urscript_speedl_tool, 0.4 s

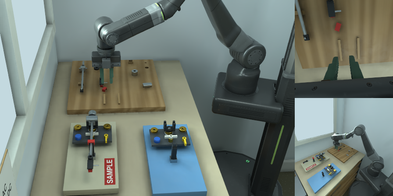R -135 770 1286, 0 100 0, 99 0 11, 23. Base. Camera 888, 2 55 83, 100 -4 0

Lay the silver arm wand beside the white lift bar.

speedl(in_tool([0.246, -0.131, 0.042, 0.00, 0.00, 0.00]), a=5)
rq_move(201)
set_base([0.000, 0.000, 0.000])
